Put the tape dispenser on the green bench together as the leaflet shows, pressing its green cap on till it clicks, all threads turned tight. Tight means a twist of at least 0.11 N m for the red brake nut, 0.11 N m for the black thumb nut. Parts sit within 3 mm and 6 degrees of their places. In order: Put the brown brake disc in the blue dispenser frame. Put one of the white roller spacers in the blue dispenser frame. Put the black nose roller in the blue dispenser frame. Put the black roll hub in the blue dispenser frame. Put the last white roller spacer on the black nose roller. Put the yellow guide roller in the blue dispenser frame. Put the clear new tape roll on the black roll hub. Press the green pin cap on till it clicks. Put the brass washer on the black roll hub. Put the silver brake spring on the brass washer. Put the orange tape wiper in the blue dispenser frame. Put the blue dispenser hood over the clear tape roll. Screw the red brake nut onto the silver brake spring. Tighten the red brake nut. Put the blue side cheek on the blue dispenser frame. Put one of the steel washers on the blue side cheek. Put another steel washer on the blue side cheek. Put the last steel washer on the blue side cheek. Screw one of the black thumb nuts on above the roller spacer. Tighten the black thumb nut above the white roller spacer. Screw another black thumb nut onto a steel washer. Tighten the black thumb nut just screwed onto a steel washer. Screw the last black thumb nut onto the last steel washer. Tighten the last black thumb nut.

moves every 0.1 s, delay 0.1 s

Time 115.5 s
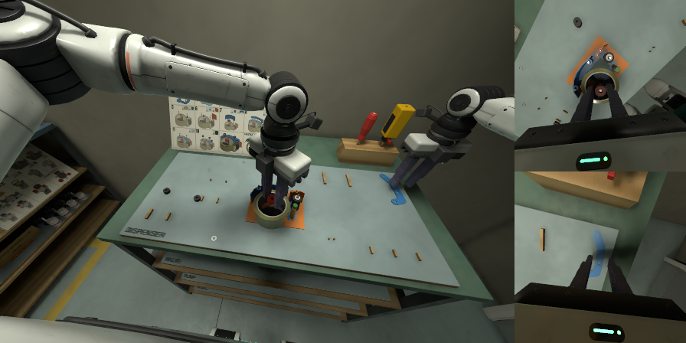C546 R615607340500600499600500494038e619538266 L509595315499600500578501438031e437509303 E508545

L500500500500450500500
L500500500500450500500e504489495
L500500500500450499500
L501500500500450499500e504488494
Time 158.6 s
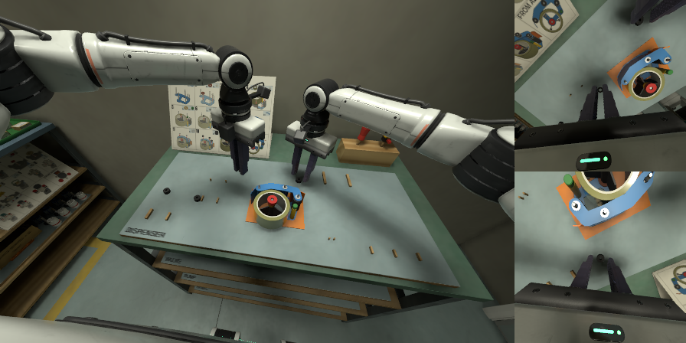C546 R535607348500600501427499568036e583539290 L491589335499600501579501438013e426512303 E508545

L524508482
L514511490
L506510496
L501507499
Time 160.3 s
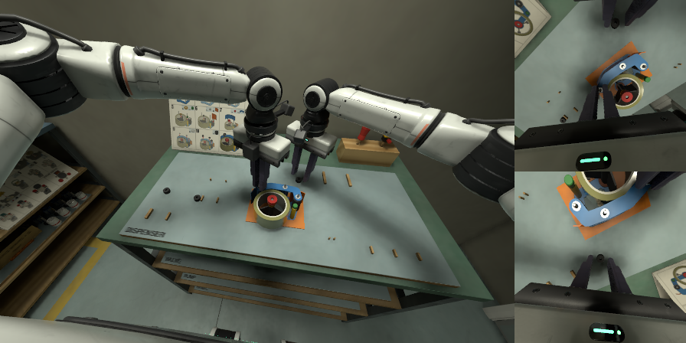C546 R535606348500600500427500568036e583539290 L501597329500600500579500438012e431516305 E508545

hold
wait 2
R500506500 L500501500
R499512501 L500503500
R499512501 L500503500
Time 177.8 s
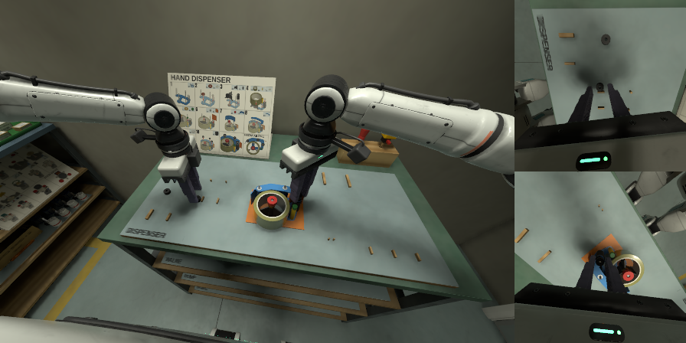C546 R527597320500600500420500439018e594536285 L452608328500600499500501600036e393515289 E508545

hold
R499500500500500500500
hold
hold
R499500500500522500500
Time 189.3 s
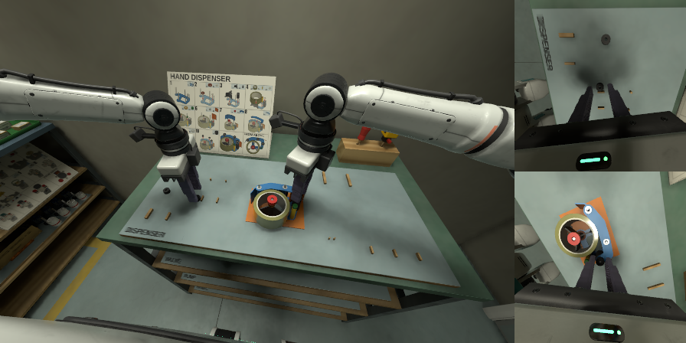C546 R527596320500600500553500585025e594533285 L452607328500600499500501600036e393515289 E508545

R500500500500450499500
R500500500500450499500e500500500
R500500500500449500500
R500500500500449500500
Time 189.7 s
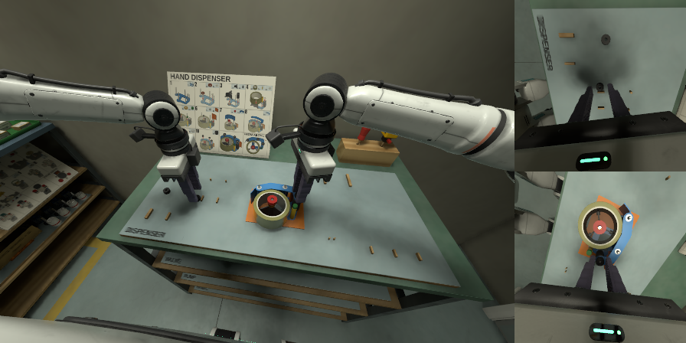C546 R527596320500600501469500595025e594534285 L452607328500600499500501600036e393515289 E508545

R500500500500450500500e500500500
R500500500500450500500
R500500500500449500500
R500500500500449500500e500500500
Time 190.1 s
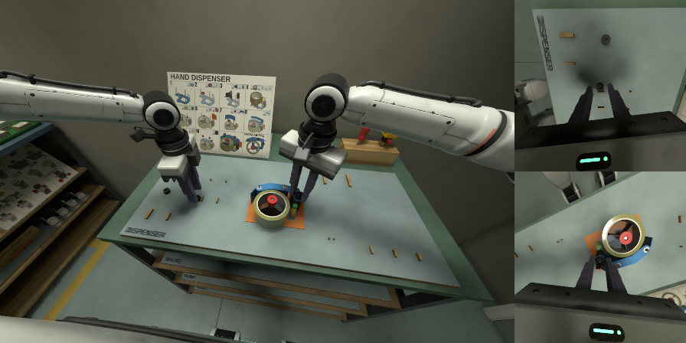C546 R527597320500600500411500546025e594535285 L452607328500600499500501600036e393515289 E508545

R500499500500449500500
R500499500500449500500
R500500500500450500500
R500500500500453500484e500500500
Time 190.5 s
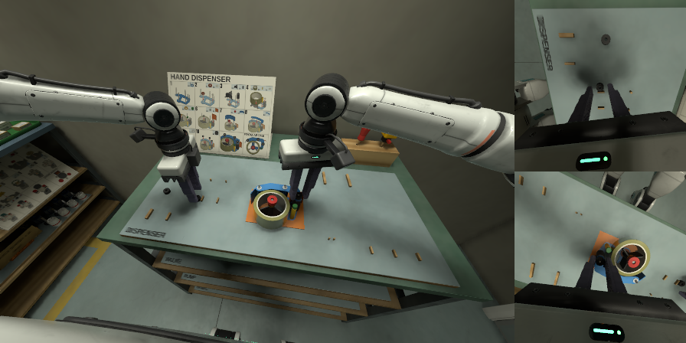C546 R527596320499600500405499470025e594536285 L452607328500600499500501600036e393515289 E508545

R500500500500468500500
R500500500500485500500
R500501500500495500500
hold
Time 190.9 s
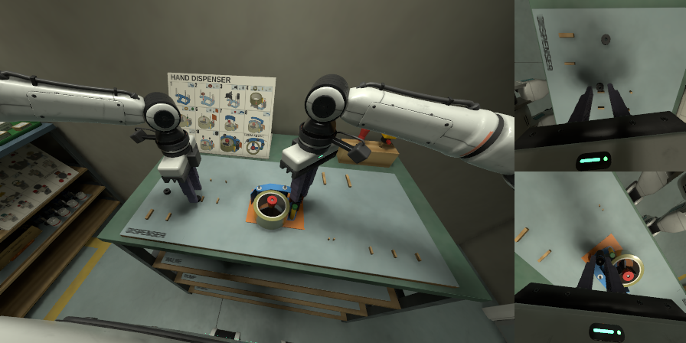C546 R527597320499600500418500442018e594536285 L452607328500600499500501600036e393515289 E508545

hold
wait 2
R500500500500522500500
R500500500500544500500e500497500 Le500500499
R500500500500551500500
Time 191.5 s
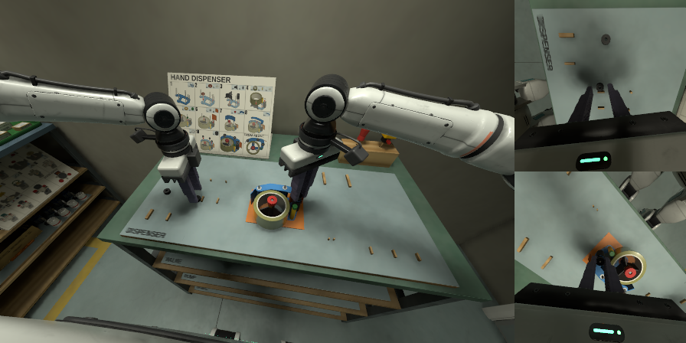C546 R527597320499600500407500463018e594536285 L452607328500600499500501600036e393515289 E508545

R500500500500551500500
R500500500500551500500
R500500500500551500500e500498500
R500500500500551500500
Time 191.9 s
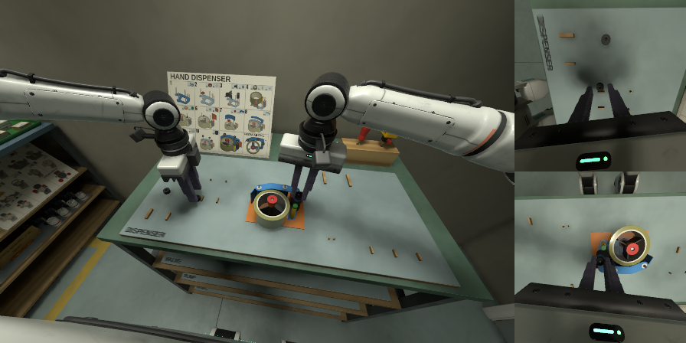C546 R527596320500600500412500548018e594535285 L452607328500600499500501600036e393514289 E508545

R500500500500551500500
R500500500500551500500e499496500
R500500500500552500500
R500500500500552500500
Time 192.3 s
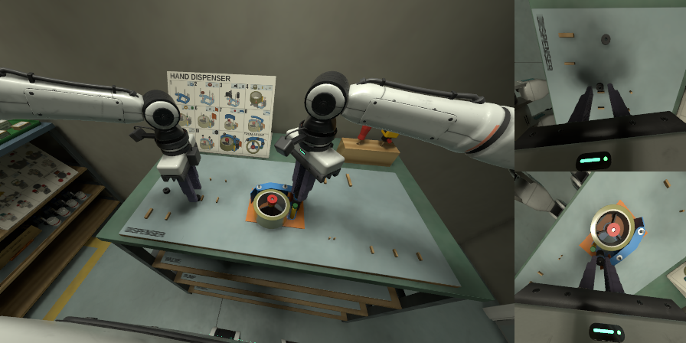C546 R527595320500600500472500596018e594532285 L452606328500600499500501600036e393514289 E508545

R500500500500551500500
R500500500500551500500
R500500500500551500500e500496500
R500500500500551500500
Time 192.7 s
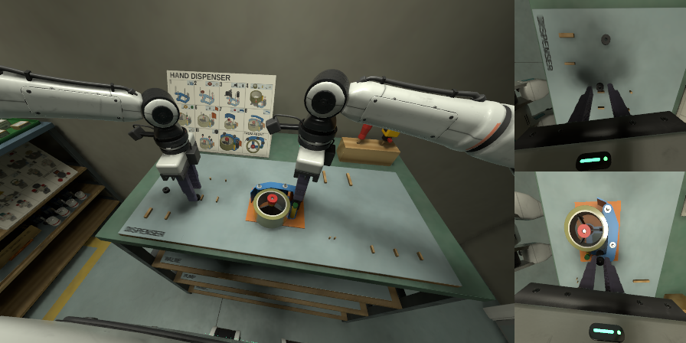C546 R527596320500600500548500588018e594532285 L452606328500600499500501600036e393514289 E508545

R500500500500552500500
R500500500500552500500
R500500500500551500500
R500500500500551500500e500497500
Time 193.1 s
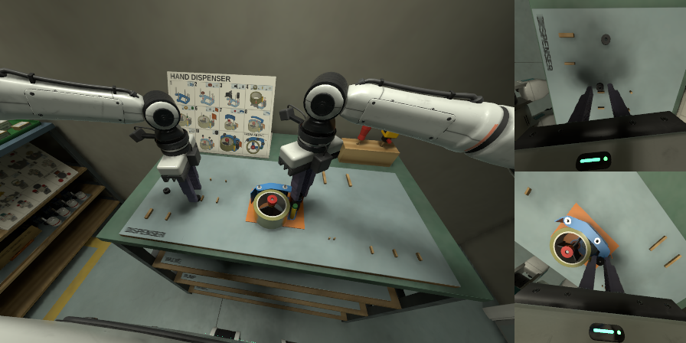C546 R527596320500600500596500528018e594533286 L452607328500600499500501600036e393514289 E508545

R500500500500552500500
R500500500500552500500
R500500500500552500500e501496499
R500500500500552500500
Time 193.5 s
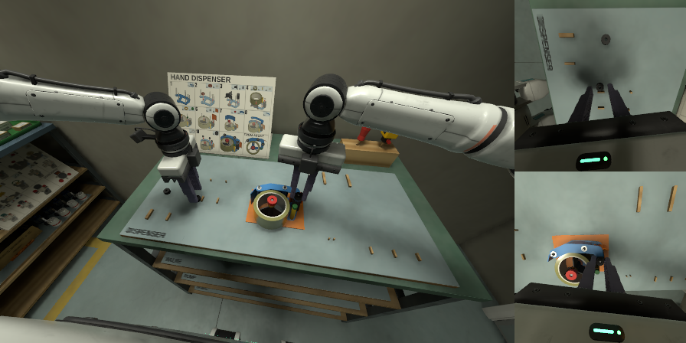C546 R527596320500600499588500452019e594532285 L452607328500600499500501600036e393514289 E508545

R500500500500549500500
R500500500500534500500
R500500500500518500500
R500500500500508500500
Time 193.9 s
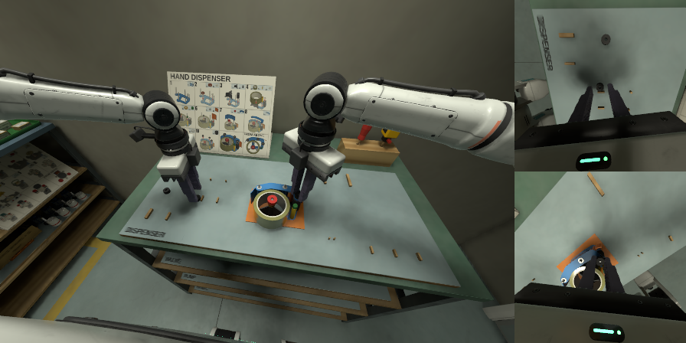C546 R527596320500600499553499415019e594531285 L452607328500600499500501600036e393514289 E508545

R500500500500504500500
hold
R500500500500501500500
hold
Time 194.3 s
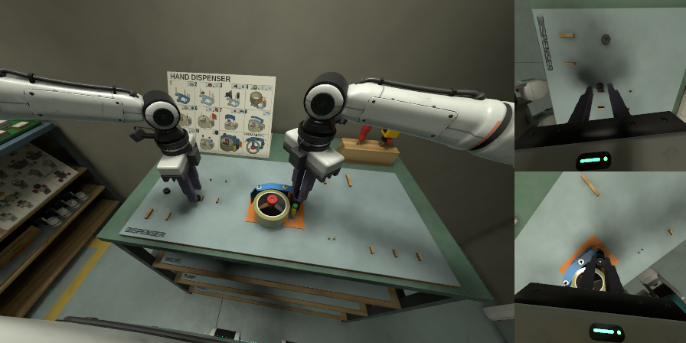C546 R527596320500600499549499413019e594531285 L452607328500600499500501600036e393514289 E508545

hold
R500500500500515500500
R500500500500527500500
R500500500500523500500
R500500500501513500500
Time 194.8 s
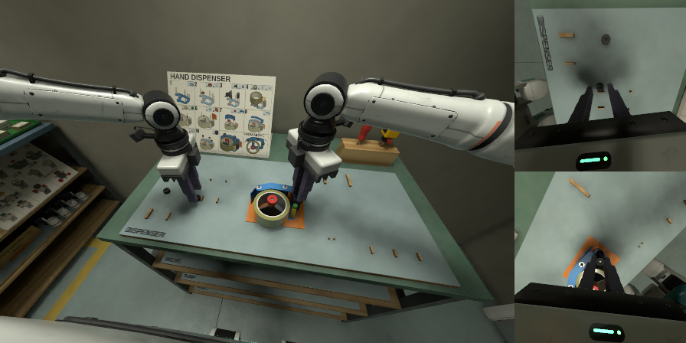C546 R527596320500600499531499405018e594531285 L452607328500600499500501600036e393514289 E508545

R500500500501507500500e501496499
R500500500500504500500
hold
R500500500500502500500
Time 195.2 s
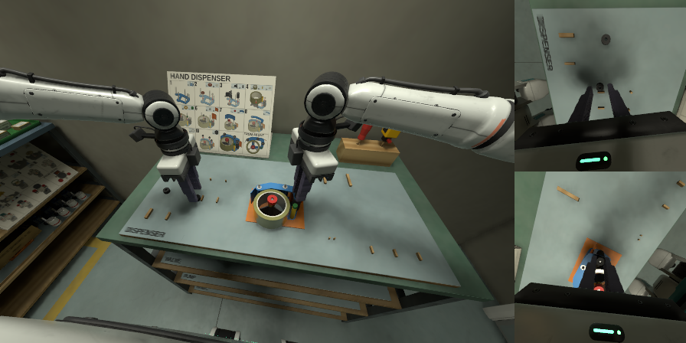C546 R527596320500600500518500402018e594530285 L452606328500600499500501600036e393514289 E508545

hold
hold
R500500500500500500510 L500506500
R500500500500500500509 L500511499
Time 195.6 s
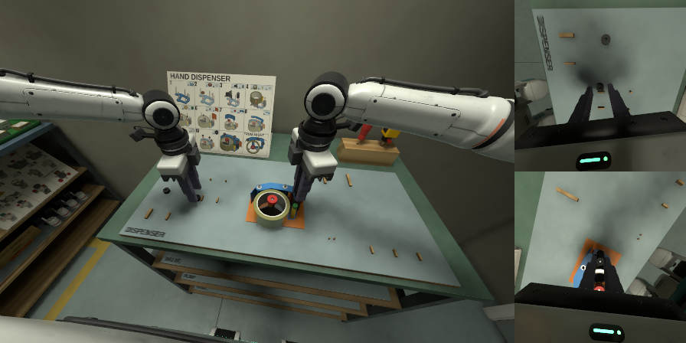C546 R527596320500600500517500401018e594530285 L452607329500600500500500600036e393515289 E508545

L499511499
L500509499
L500505500
hold
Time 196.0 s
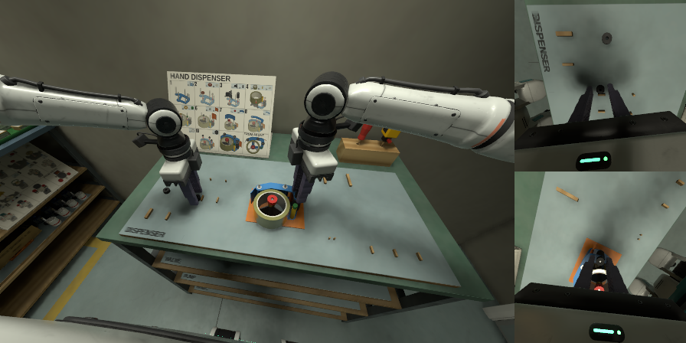C546 R527596320500600500517500401027e594530285 L452611328500600499500501600036e393516290 E508545

hold
L500500500500500500473
hold
hold
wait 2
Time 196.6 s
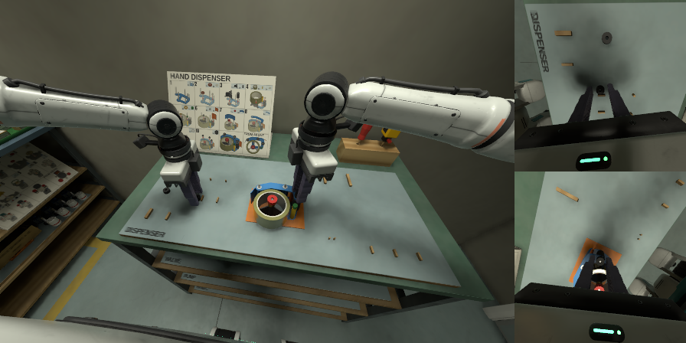C546 R527596320500600500516500401027e594530285 L451611328500600499500501600018e393516290 E508545

hold
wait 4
R500496500
R500489500
R504483498
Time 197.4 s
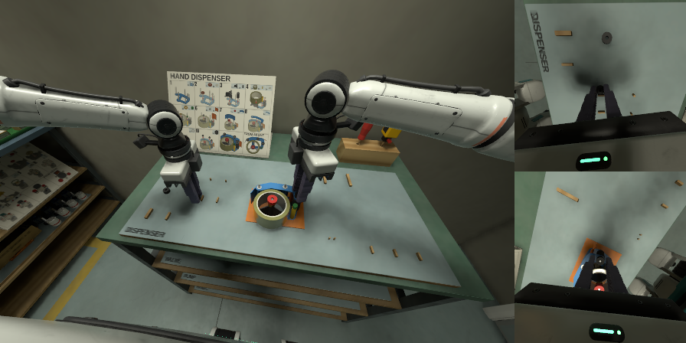C546 R527595320500600500516500401027e594530285 L451611328500600499500501600018e393516290 E508545

R512478494
R524482490500498500500 L500495500
R535493485499496500500 L500486500
R542502481499496500500 L506476500500501500500
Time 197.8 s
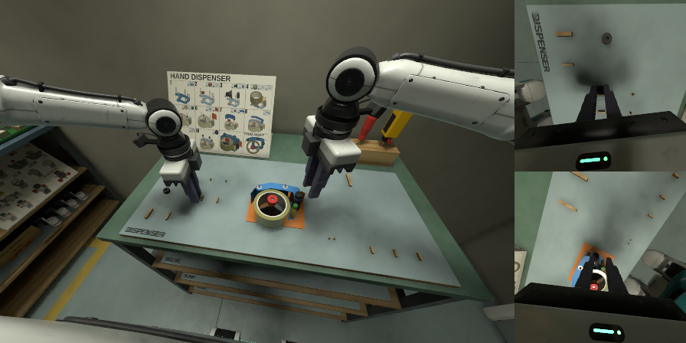C546 R537587316500600500519500402027e603527279 L452608328500600500500500600018e393515289 E508545

R545507480500496500500e538503469 L516468500
R546510480500496500500 L530469500500502500500
R546511480499496500500 L543476500500504500500
R543512481499496500500 L550482500500504500500
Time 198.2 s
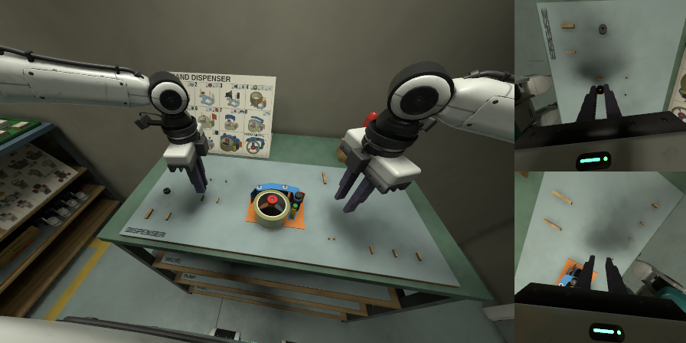C546 R558591307499600500525500403027e620530264 L464596328500600500503500600018e401510293 E508545

R538511483499496499500 L552483499500504500500e542487516
R528510487499497499500 L552483499500504500500e543488513
R516508493 L552483500500505499500e544492511
R507506497 L548490500500504499500
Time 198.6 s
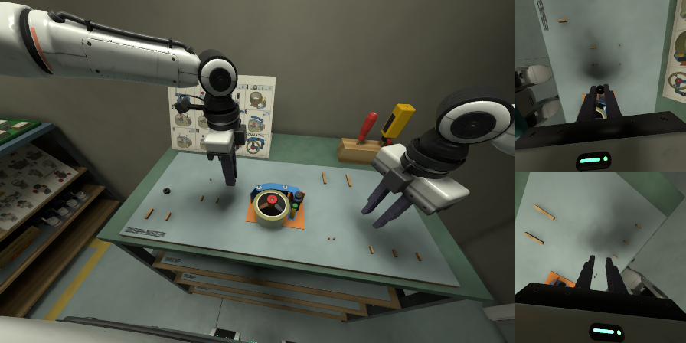C546 R570595302499600500530500404027e627533253 L487588328500600499510501599018e420505299 E508545

L541500500501503499500
L530507500501503499500
L515511500
L505510500
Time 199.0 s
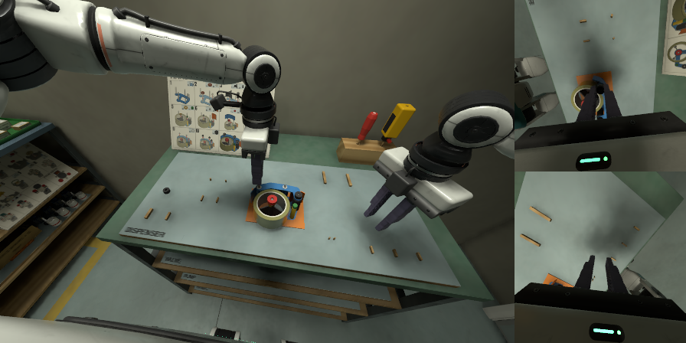C546 R570596301500600499530499404027e627533253 L500590328500600500514500599018e432507302 E508545

L500506500
L500503501
L500502501
L499502500
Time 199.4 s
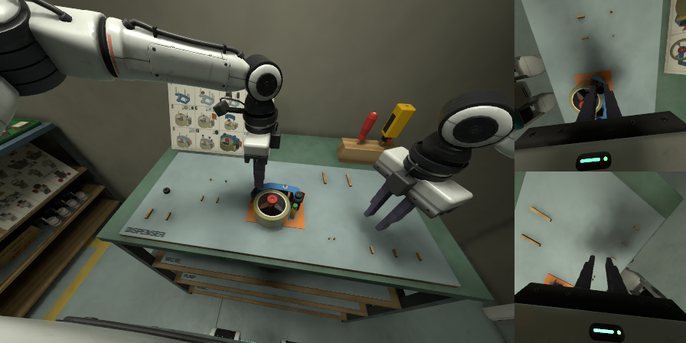C546 R571596301500600499529499404027e627533253 L501592328500600500514500599018e432508302 E508545

hold
L500500500
hold
hold
L499503500
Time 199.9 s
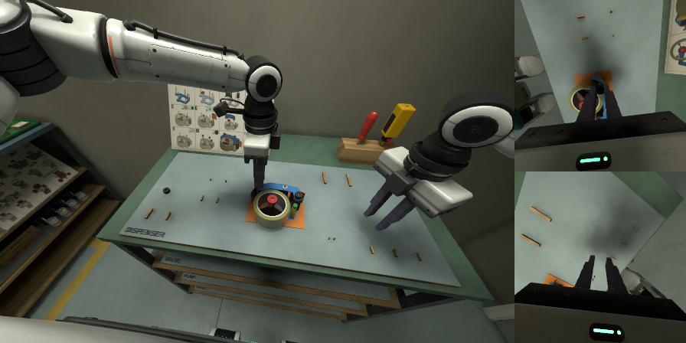C546 R571596301500600499529499404027e627533253 L501592328500600500514500599018e432508302 E508545

L499506500
L499507500
L499506500
L500504500
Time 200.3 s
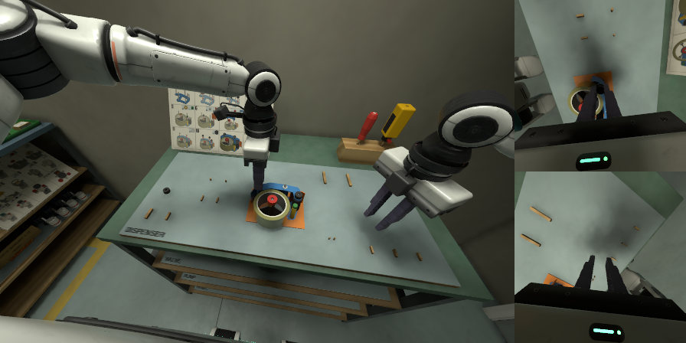C546 R571596301500600499529499404027e627533253 L500595328500600500514500599018e432509303 E508545

hold
hold
R500500500500499500500 L500502500500522500500e500502501
L500502500500544500500
L500502500500552500500
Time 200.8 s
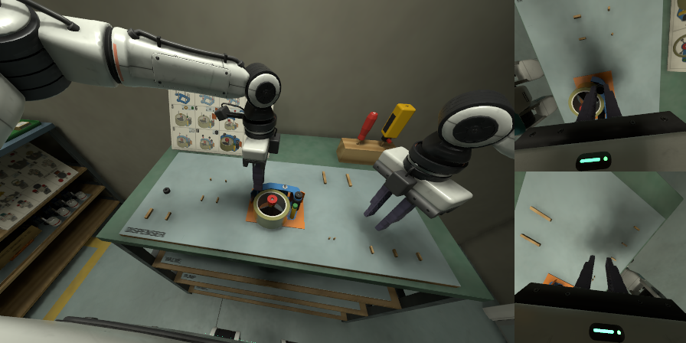C546 R570596301500600499530499405027e627533253 L500595328500600500527500596018e432509303 E508545

L500502500500553500500e498509503
L500502500500553500500
L500502500500553500500
L500502500500553500500e499507502
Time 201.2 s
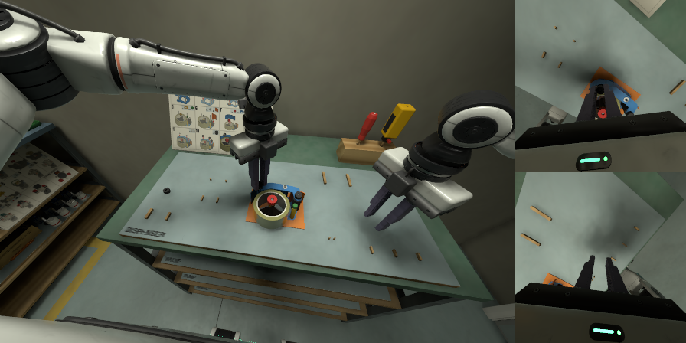C546 R570596301500600499530499405027e627533253 L500595328500600500592500539018e430515305 E508545

L500502500500553500500
L499502500500553501500
L499502500500553500500e499507502
L499502500500552500500
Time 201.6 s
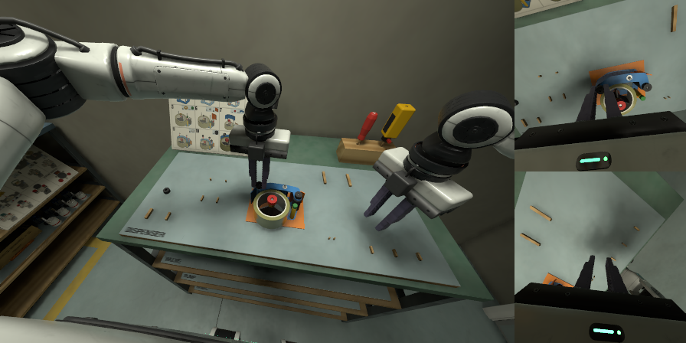C546 R570596301500600499530499405027e627533253 L500595328500600500596500471018e430517305 E508545

L499502500500552500500
L499502500500553501500e500508502
L499502500500553501500
L499502500500553500500e499505501
